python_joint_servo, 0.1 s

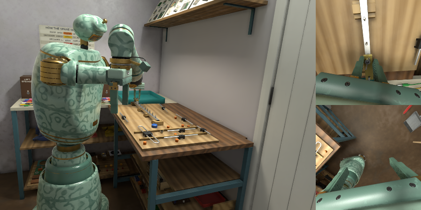R joints 97 -24 59 114 8 163 15, 412 -390 271, 0 0 -100, 0 -100 0, 110. L joints 135 123 -114 107 118 -125 -48, 248 612 94, 0 0 -100, -98 -20 0, 24. Torso joints 251. Base. Camera 614 -1061 440, -11 97 -23, 99 13 6
right.servo_j([1.691, -0.421, 1.034, 1.994, 0.137, 2.852, 0.265])
right.gripper.move(0.110)
left.servo_j([2.363, 2.143, -1.984, 1.867, 2.066, -2.178, -0.838])
left.gripper.move(0.024)
torso.move(0.251)
base.move(0.000, 0.000, 0.000)

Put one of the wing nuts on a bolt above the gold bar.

right.servo_j([1.696, -0.421, 1.034, 1.994, 0.134, 2.851, 0.265])
left.servo_j([2.247, 2.111, -1.940, 1.860, 2.064, -2.079, -0.355])
left.gripper.move(0.042)
torso.move(0.250)
